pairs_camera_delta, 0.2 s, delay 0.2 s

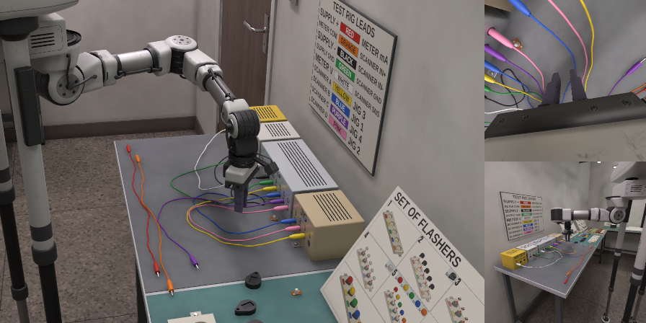R -4 109 1615, -3 88 47, -36 43 -83, 19. Base. Camera 946, 5 -88 -47

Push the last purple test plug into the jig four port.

position x=-44 y=+25 z=-48 rotation rx=-0.7 ry=+15.6 rz=+8.8
